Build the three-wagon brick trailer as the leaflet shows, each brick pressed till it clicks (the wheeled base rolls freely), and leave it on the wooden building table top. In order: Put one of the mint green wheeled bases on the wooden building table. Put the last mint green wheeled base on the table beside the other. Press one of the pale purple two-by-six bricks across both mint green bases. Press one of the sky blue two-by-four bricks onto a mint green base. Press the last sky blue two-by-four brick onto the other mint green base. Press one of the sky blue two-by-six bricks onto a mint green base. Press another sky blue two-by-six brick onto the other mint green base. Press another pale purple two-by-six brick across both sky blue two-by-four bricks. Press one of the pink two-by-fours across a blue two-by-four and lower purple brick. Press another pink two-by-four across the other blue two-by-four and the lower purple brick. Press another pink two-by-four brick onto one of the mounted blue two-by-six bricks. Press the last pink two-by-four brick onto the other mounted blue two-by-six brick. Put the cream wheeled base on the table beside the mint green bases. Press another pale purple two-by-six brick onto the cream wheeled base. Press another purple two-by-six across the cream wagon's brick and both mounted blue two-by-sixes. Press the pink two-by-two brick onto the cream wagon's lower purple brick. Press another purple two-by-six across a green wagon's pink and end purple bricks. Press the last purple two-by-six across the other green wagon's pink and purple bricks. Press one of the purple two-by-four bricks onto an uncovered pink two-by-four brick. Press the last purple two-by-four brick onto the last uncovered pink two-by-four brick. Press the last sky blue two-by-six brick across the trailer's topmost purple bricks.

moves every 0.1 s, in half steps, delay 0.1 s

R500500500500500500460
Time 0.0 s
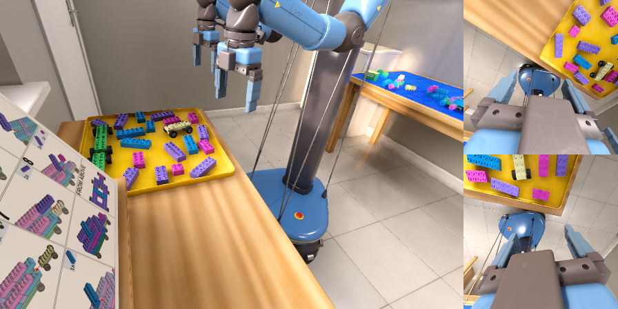C534 R483564485500600500430500572094e548531525 L510558389500600500430500571094e579518425

R487500493500490500460 L514500502497500503500
R468502481500476500460 L534500505496500507500
R451504470500468500500 L557502507496500510500
R435504464500466500471 L572504508495500509500
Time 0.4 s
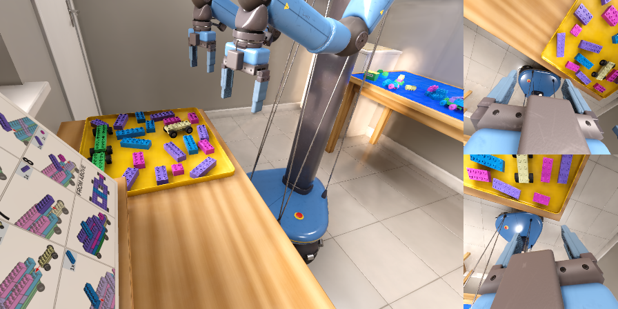C534 R477565481500600500420500560067e541531521 L517558390495600498430498571094e587523428

R425504457500464500500 L584506510495500509500
R418506453500464500500 L591506511496500507500
R414506452499464501500 L595506513496500504500
R414506452499464501500 L597508514494500503500
